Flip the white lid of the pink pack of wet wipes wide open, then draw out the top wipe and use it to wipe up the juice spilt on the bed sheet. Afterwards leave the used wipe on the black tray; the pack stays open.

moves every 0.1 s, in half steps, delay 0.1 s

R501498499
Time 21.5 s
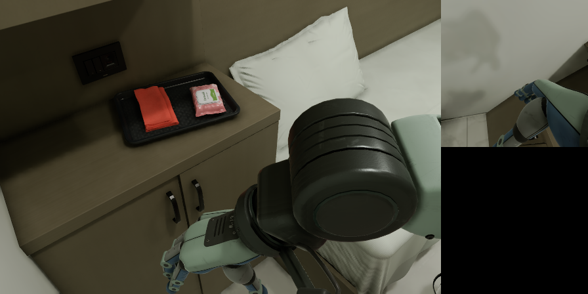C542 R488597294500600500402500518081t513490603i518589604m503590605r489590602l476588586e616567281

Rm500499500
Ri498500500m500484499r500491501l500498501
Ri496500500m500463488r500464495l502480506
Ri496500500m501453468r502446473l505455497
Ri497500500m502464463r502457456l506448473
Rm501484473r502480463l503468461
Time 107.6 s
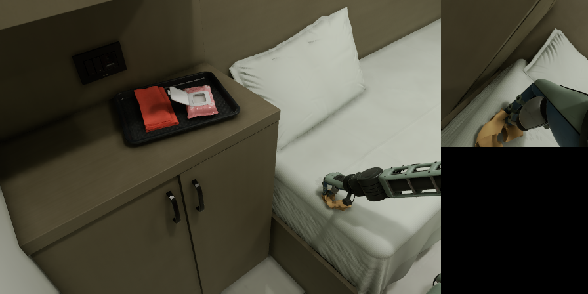C542 R579742446488598517444479580000t512534605i520539605m505541607r491536547l482535543e652635356

R496496521
R497482517
R500464511
R503442511
R508426511
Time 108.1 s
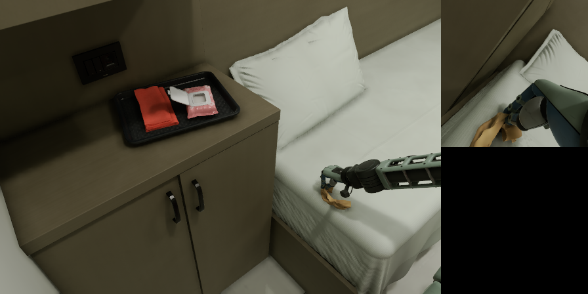C542 R579735450488598517444479580000t512534605i520539605m505541607r491536547l482535543e649628358

R523414503
R538410490
R545414483
R547418482
R537436483
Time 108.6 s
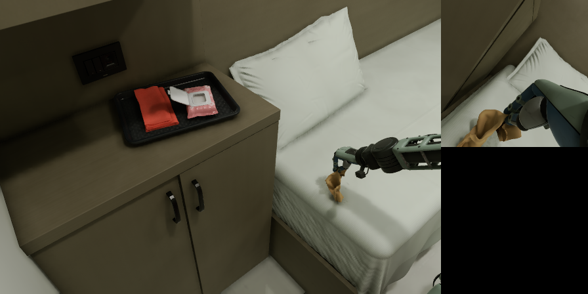C542 R588712448488598517444479580000t512534605i520539605m505541607r491536547l482535543e645609345

R526456489
R513478493
hold
hold
R500498500
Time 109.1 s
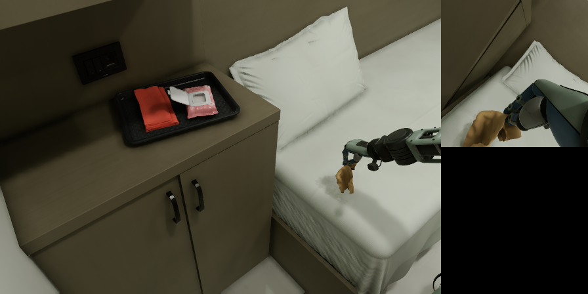C542 R592707447488598517444479580000t512534605i520539605m505541607r491536547l482535543e645605341

hold
hold
hold
hold
hold
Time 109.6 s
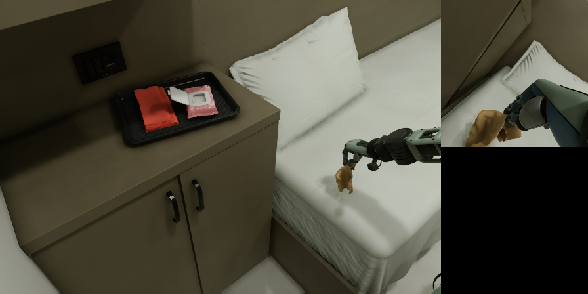C542 R592707447488598517444479580000t512534605i520539605m505541607r491536547l482535543e645605341

hold
hold
hold
hold
hold
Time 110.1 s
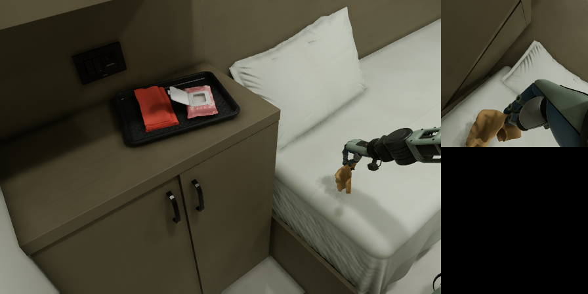C542 R592707447488598517444479580000t512534605i520539605m505541607r491536547l482535543e645605341

hold
hold
hold
hold
hold
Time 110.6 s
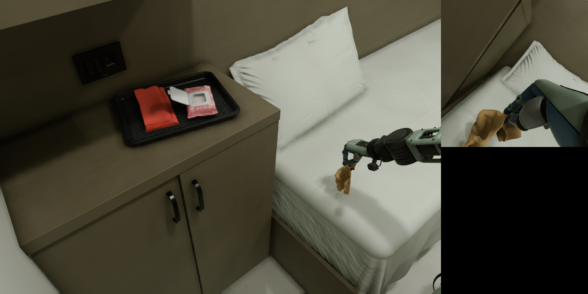C542 R592707447488598517444479580000t512534605i520539605m505541607r491536547l482535543e645605341

hold
hold
hold
hold
hold
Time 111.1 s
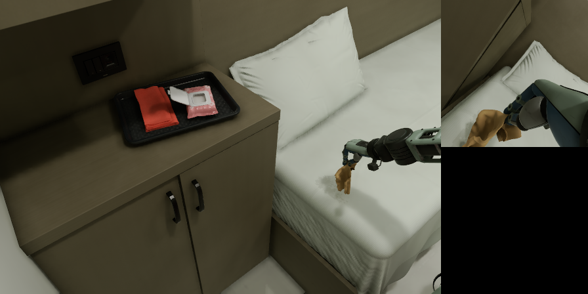C542 R592707447488598517444479580000t512534605i520539605m505541607r491536547l482535543e645605341

hold
hold
hold
hold
hold
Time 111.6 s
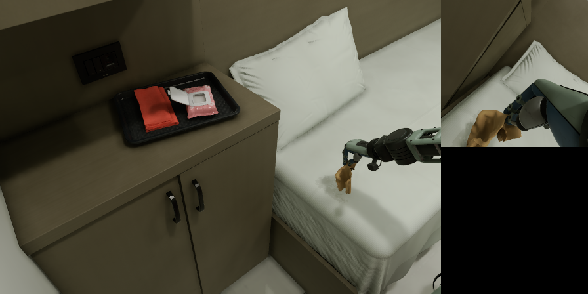C542 R592707447488598517444479580000t512534605i520539605m505541607r491536547l482535543e645605341

hold
hold
R496484501
R490466504501500501500
R483442508503500503500
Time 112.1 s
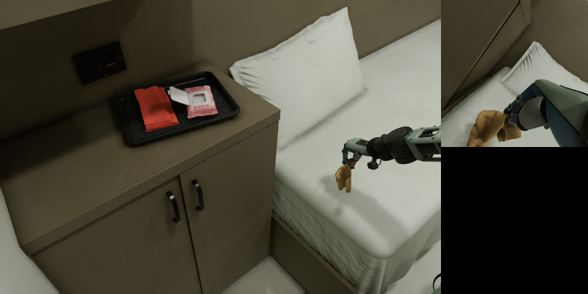C542 R591704447488598517444479580000t512534605i520539605m505541607r491536547l482535543e644603341

R477422514
R473408518504502501500e452442488
R469400520506502503500e449440486
R467396518506502503500
R470396518504502504500
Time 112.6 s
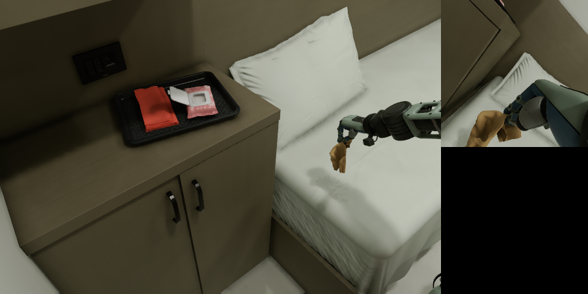C542 R584682452486597521445475580000t512533605i520539605m505541607r491536547l482535543e634591338

R470396518504500504500
R469396520504500501500
R469396520504502501500
R467398518504502504500
R467400518504502504500
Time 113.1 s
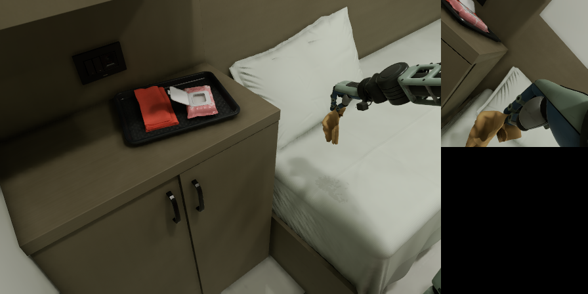C542 R574652458484595525447470580000t512533605i520539605m505541607r491536547l482535543e617576332

R463400522506502503500
R459402524506500503500
R453404527506500503500
R446412528504502501500
R438418531504502501500
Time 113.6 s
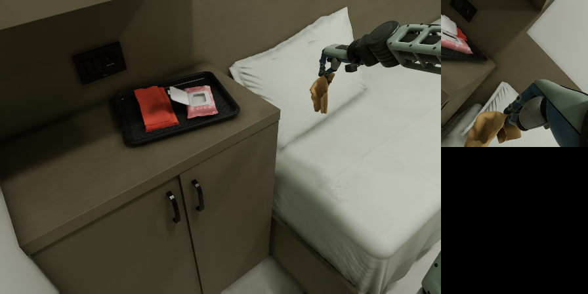C542 R562626465482594529449466579000t512533605i520539605m505541607r491536547l482535543e602568332

R431424535506502503500
R425432538504502504500
R418446539503502503500
R412456542504502501500
R408468543
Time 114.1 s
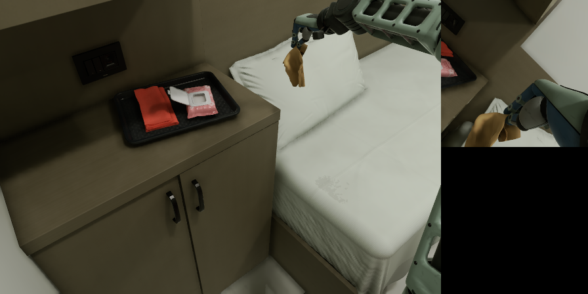C542 R540610476480593532451462578000t512533605i520539605m505540606r491536547l482535543e587568341

R405480543501502501500
R402492543501502501500
R399498543504502501500
R402502543
R401502542
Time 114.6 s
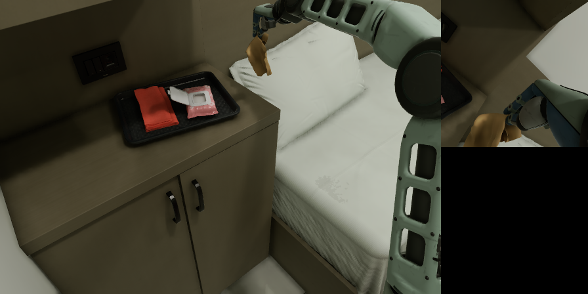C542 R513608489480592534452460578000t512533605i520539605m505540606r491536547l482535543e570573355

R404504542501502501500
R404504539
R405504532
R409504522
R414504507500502500500
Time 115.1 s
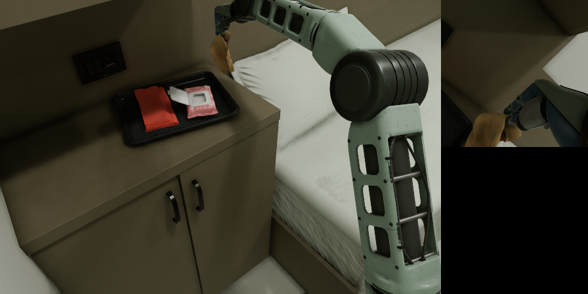C542 R487609499480592535453460579000t512533605i520539605m505540606r491536547l482535543e551582367

R418506494499502499500
R427514486497500497500
R438526483494500497500
R465538487493500496500
R484550493492500494500e490514513
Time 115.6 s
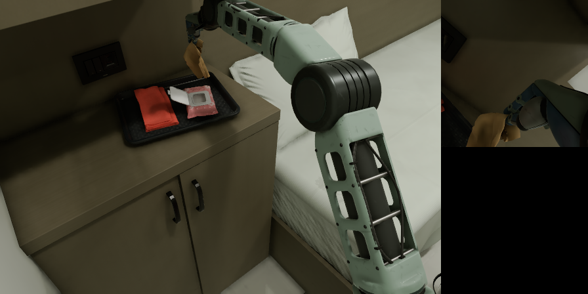C542 R469616496482594531453465581000t512533605i520539605m505540606r491536547l482535543e538586368

R497556497492500494500
R497554497490500496500
R484550493489500494500
R472548491490500493500
R460542489490500493500
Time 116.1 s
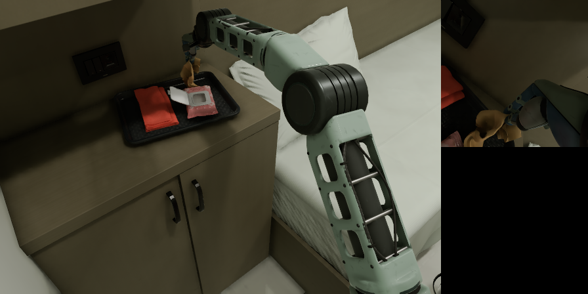C542 R465631495488597522451475584000t512533605i520539605m505540606r491536547l482535543e534591372

R456536487489500494500
R455536486489500494500
R458536486492500494500
R470536490493500496500
R484532493
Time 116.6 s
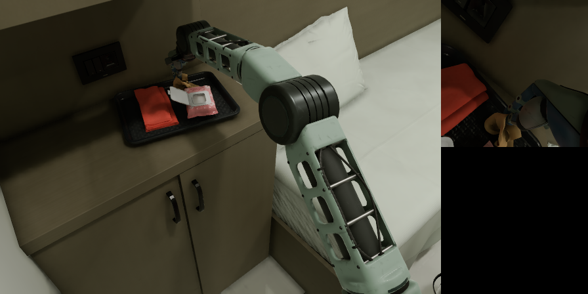C542 R454642492493599513450485585000t512534605i520539605m505540606r491536547l482535543e525598374

R496530496
R500522497
R501510499
hold
R503496497
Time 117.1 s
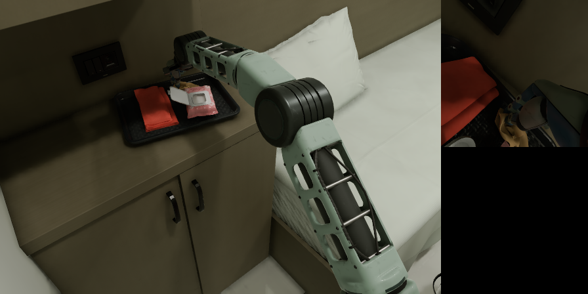C542 R453648492493599512450486585000t512534605i520539605m505540606r491536547l482535543e524599375

hold
hold
hold
hold
hold
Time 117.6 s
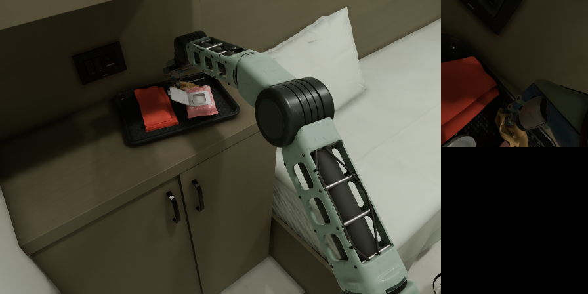C542 R454648492493599512450486585000t512534605i520539605m505540606r491536547l482535543e524598375

hold
hold
hold
hold
hold
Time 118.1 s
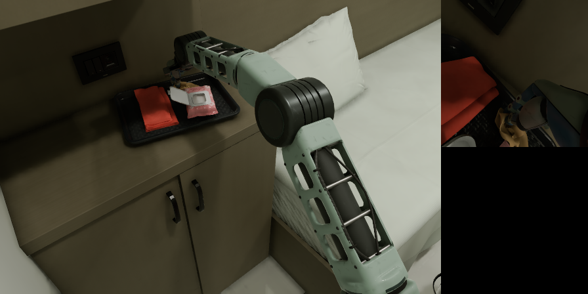C542 R454648492493599512450486585000t512534605i520539605m505540606r491536547l482535543e524598375

Rt504525487i496491495m498488491r500500501l500499501
Rt502507496i500505500m500503497l501498502
Rt501490500i500516501m500516499r500497505l501497505
Rt500485500i499518500m500518499r500498507l500499505
Rt500482501i499516500m499516500l500500504
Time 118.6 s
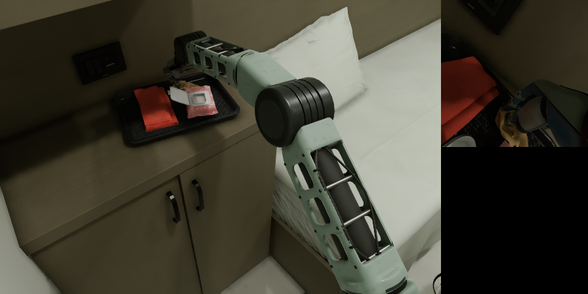C542 R454648492493599512450486585012t513528604i521552605m506553605r492534552l482532547e524598375

Rt500491501i499507500m500507500
Rm500501500r500500502l500500501
Rr500500501l500500501
R501486499t500501500
R501472499
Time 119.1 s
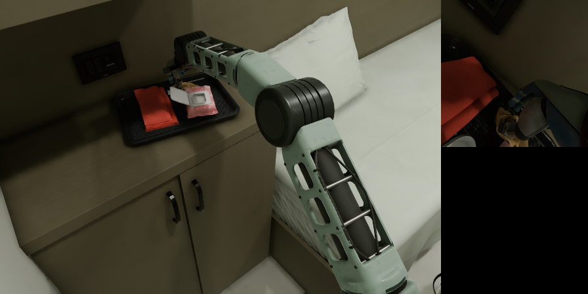C542 R454647492493599512450486585028t513519605i520559605m505559605r492534555l482533550e524598375

R500454497
R500442497
R503434494
R509432489
R520434472501500501500
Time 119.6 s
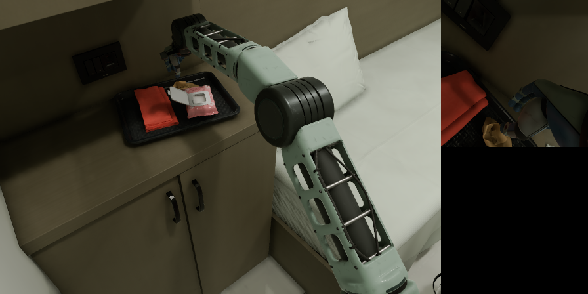C542 R454632491493599513450486585027t513520605i520559605m505559605r492534556l482533550e524597373

R534446452504500501500
R547458434506500503500
R556472420506500503500
R558480414506500503500
R560482415506500503500
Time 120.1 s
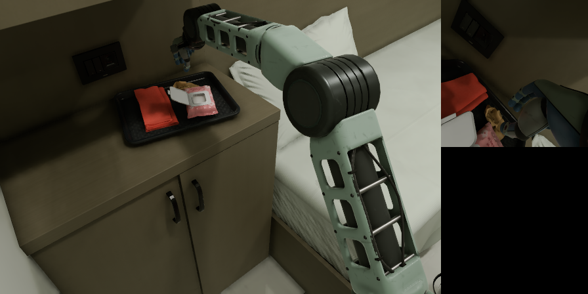C542 R466623473491598517451480585027t513520605i520559605m505559605r492534556l482533550e537575354

R554484424504500504500
R550484431504500504500
R538486445
R526490463503500500500
R514494480
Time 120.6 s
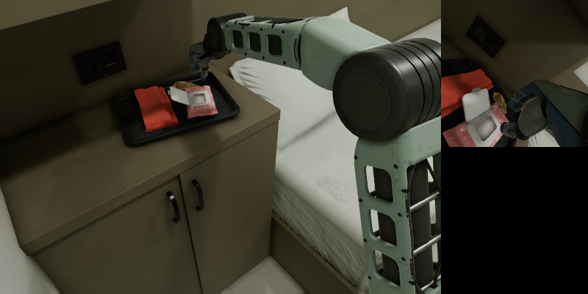C542 R478621458488597521451476584027t513520605i520559605m505559605r492534556l482533550e547564337

hold
hold
hold
hold
hold
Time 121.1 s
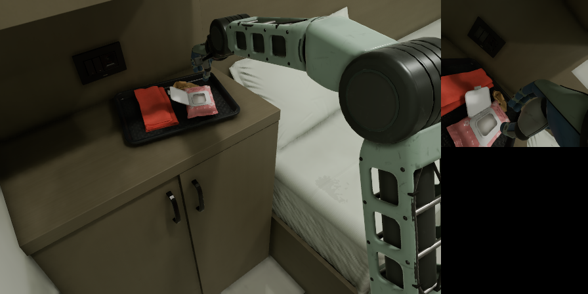C542 R478620457488597521451476584027t513520605i520559605m505559605r492534556l482533550e547564336

R504496496
hold
hold
R500496497
hold
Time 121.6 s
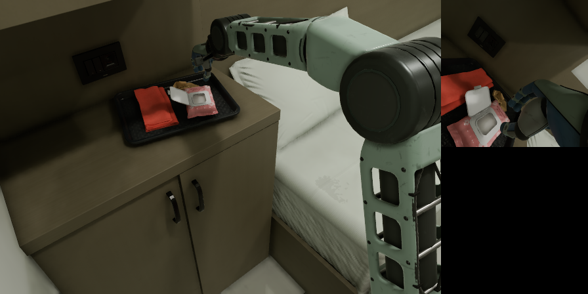C542 R478620457488597521451476584027t513520605i520559605m505559605r492534556l482533550e547564336

hold
hold
hold
hold
hold
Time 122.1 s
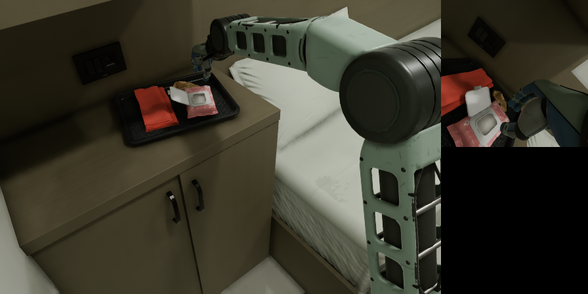C542 R478620457488597521451476584027t513520605i520559605m505559605r492534556l482533550e547564336

hold
hold
hold
hold
hold
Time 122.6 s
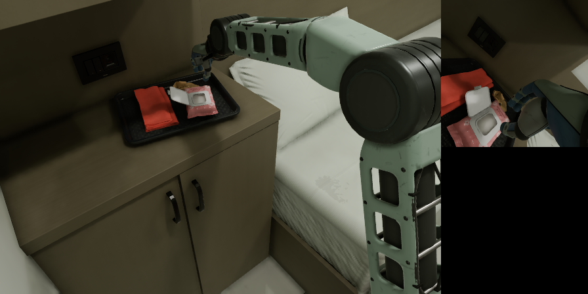C542 R478620457488597521451476584027t513520605i520559605m505559605r492534556l482533550e547564336

hold
hold
hold
hold
hold
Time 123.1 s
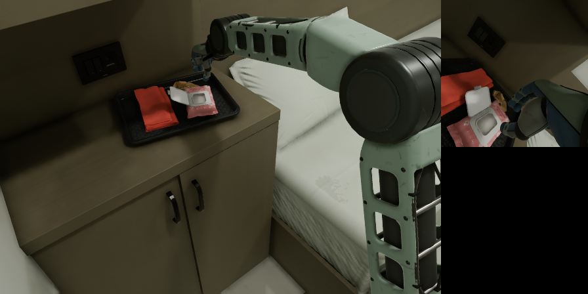C542 R478620457488597521451476584027t513520605i520559605m505559605r492534556l482533550e547564336

done
